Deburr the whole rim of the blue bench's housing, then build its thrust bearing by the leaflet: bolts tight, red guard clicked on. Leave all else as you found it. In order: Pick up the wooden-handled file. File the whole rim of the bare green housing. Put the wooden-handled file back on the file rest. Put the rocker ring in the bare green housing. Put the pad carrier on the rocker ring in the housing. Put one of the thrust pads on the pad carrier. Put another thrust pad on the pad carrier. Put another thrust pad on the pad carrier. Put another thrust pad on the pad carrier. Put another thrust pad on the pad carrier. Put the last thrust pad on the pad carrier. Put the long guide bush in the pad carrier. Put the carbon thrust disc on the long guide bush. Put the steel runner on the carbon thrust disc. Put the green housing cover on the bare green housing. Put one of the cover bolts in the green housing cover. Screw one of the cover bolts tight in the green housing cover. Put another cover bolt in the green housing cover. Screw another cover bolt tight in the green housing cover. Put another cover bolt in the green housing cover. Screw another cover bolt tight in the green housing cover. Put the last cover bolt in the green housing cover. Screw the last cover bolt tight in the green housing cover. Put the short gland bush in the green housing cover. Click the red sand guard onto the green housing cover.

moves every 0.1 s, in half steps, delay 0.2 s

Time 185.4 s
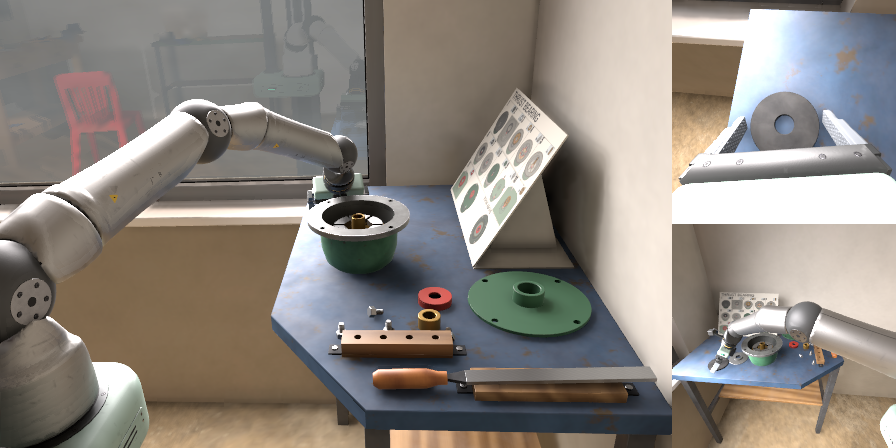C524 R494632569495582557600499510110e443551470

R500500500500500500460
R502500500500500500490
R502500500500500500490
R500500500500500500490
hold
hold
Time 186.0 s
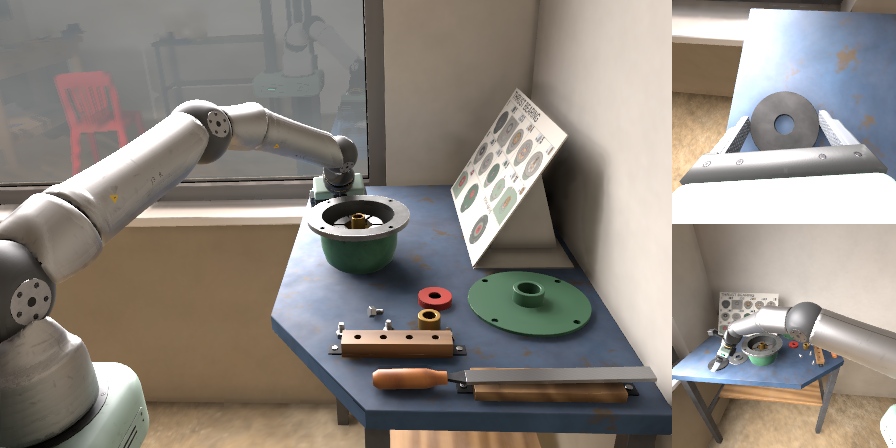C524 R494632569495582557600500510099e444552470

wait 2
R500474498
R501446496
R504420483
R507410468e481424482
R510408448
R513418433
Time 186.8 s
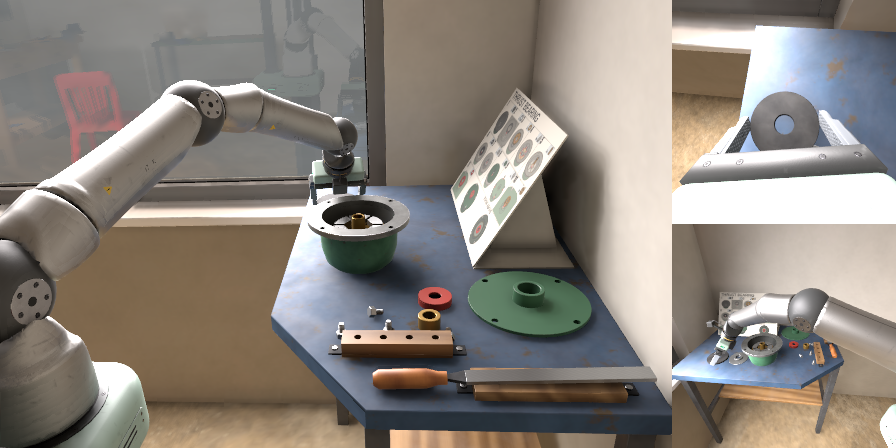C524 R495616565495582557600499510099e441539467

R517432418
R518446410
R518460403
R521470398
R523482396
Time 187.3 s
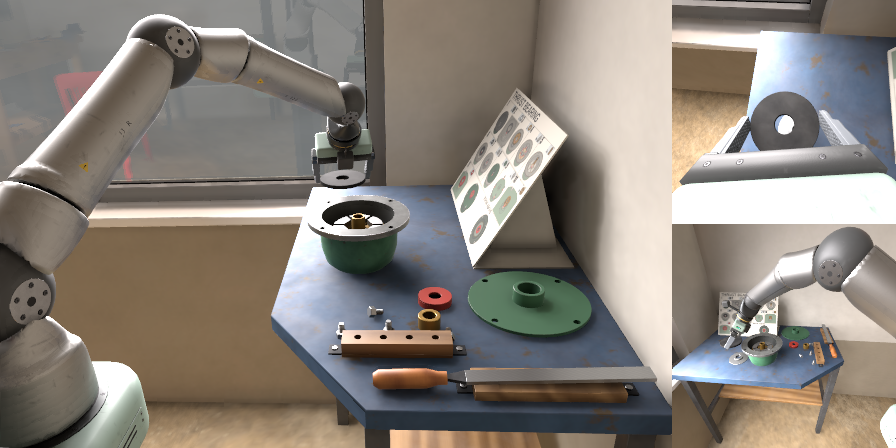C524 R499599542495582558600499510099e439515455

R521496396
R519514405e508470465
R518530420
R511536450
R506534474
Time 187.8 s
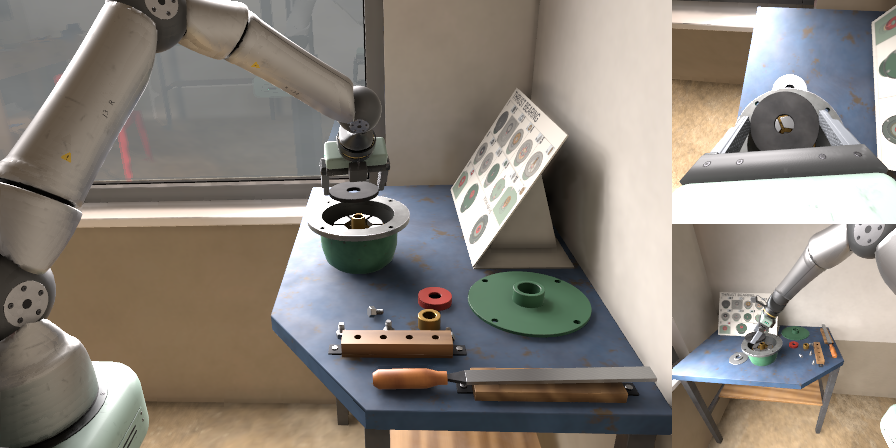C524 R504600516495582557600499510099e441505443

R502522491
hold
R500498500
hold
hold
hold
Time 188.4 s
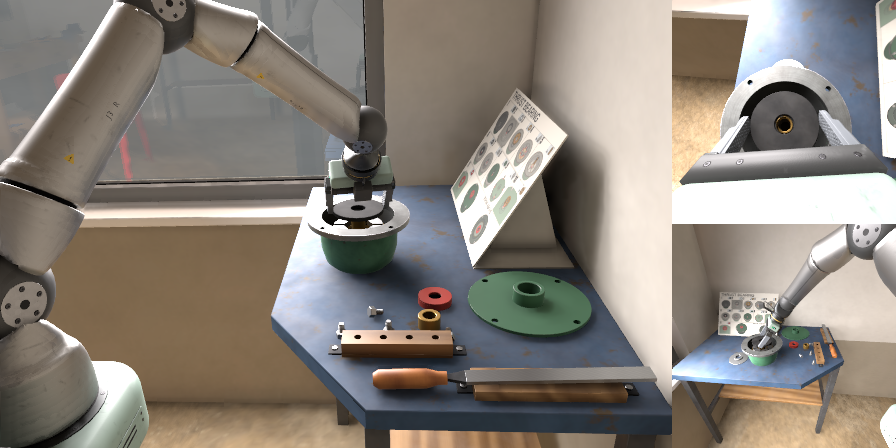C524 R505604513495582557600500510099e443506443

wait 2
R500506500
R500512500
R500520500
R500524500
R500526500
R500522500
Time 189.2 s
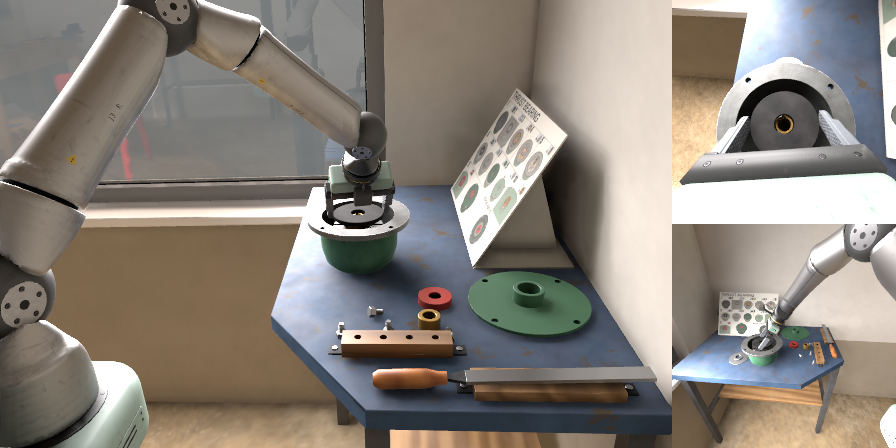C524 R505608513495582557600500510099e444507444

R500512500
hold
hold
R500500500500500500510
R500500500500500500507
hold
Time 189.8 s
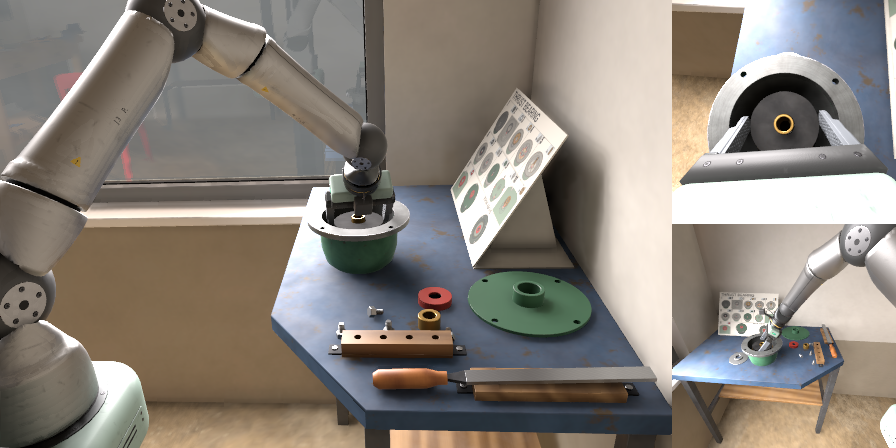C524 R505611513495582557600500510099e445509444

hold
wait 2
R500476500
R499448502500500498494
R493432512499498496500
R488434526500494492488
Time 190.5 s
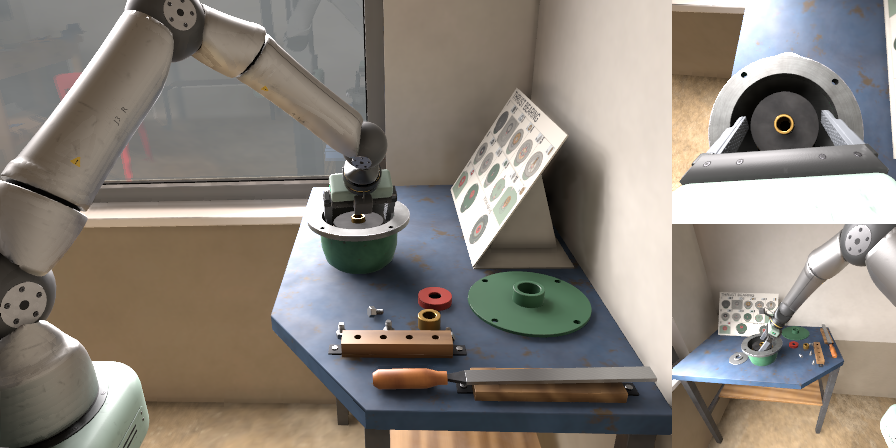C524 R505608513495582557600499510105e443506443

R479450542499482478500
R470470554497468460492
R470486554494458448500
R476496547491452443495
R483504539486448442500
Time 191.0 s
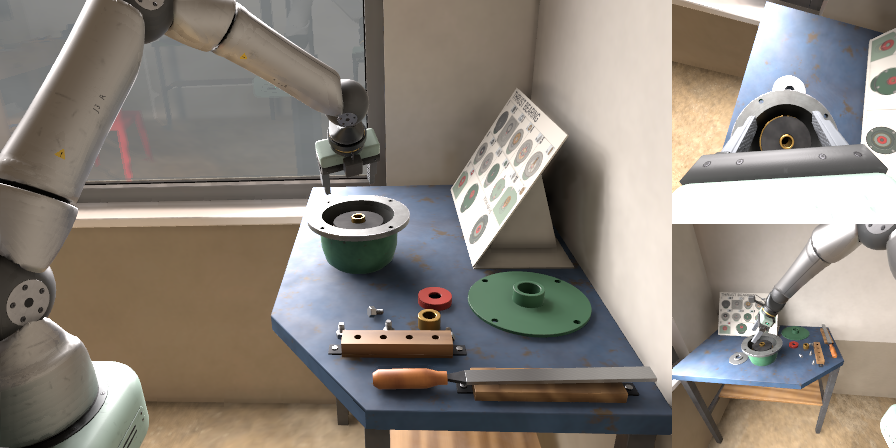C524 R500595523504583555593477528080e433501444

R484506537482448443496
R487508532480448443500
R490510527476448444496
R491510523473448447500
R491510523472448449497
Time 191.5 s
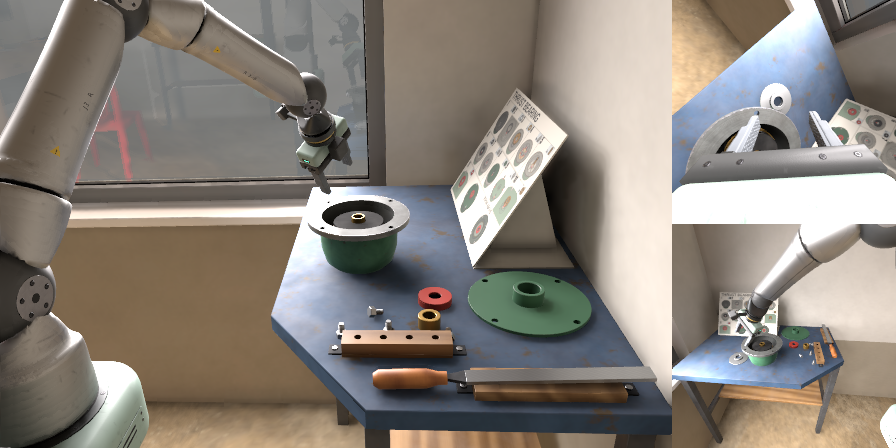C524 R495596533524584549544445571067e424503449

R494510520468448450500
R494512520464448451500
R494510520460448454500
R496510517459448456500
R497512515455450459500
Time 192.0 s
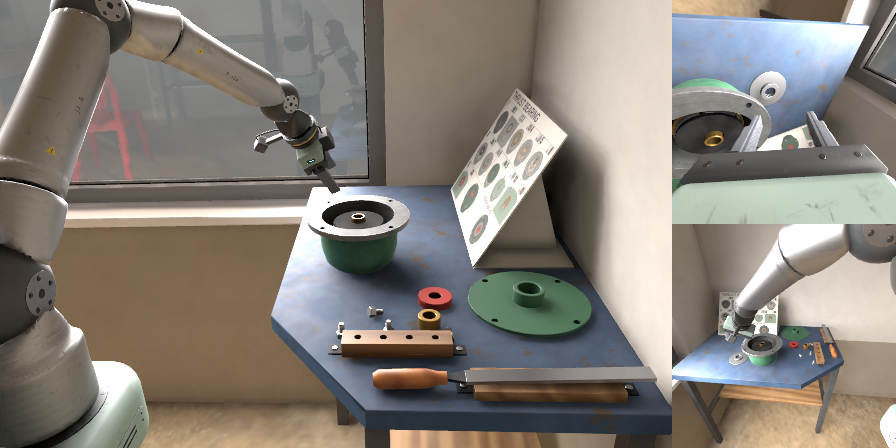C524 R493599539542582540477467592064e414509457

R497512515453450460497
R497514513450450463500
R498514511449450467500
R501514512447450469500
R500514510446452470500
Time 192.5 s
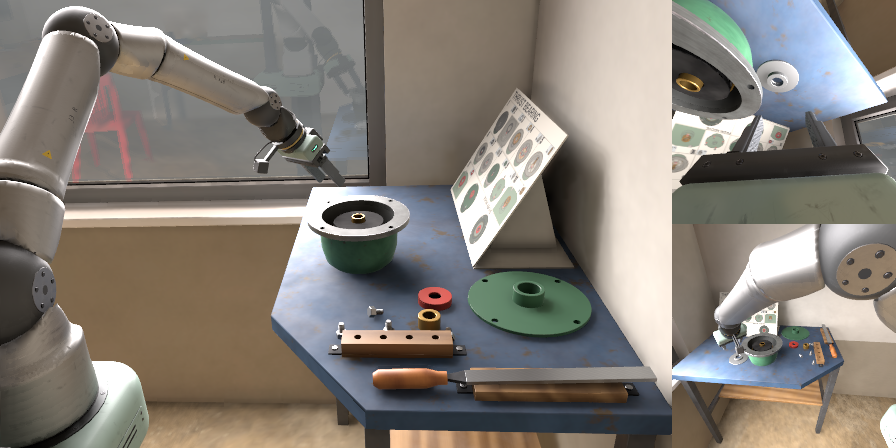C524 R492602543555579528432523570061e407518465

R500514510443452475500
R502516510441452477500
R506518507440454479500
R502516508438456482500e507540519
R503516505437456484500e511542520
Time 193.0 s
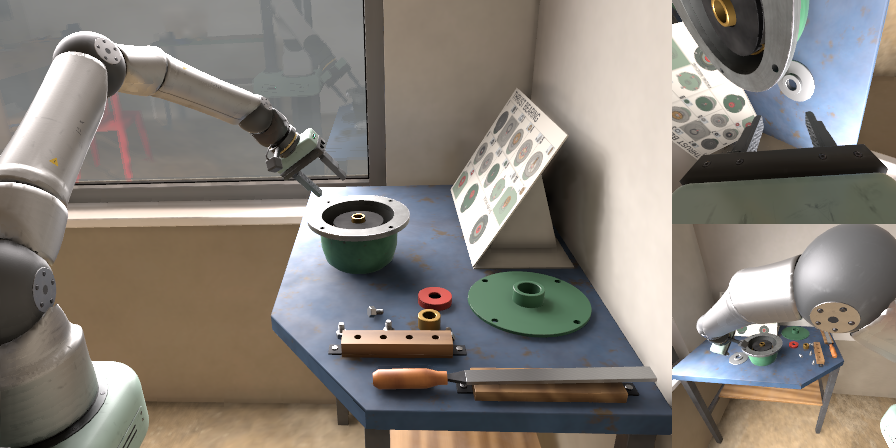C524 R493606546565575514424564508061e408527470

R505520505436456489500e518542516
R509522504434456491500
R511522504433456493500
R513524501434458497500
R518528498432460500500
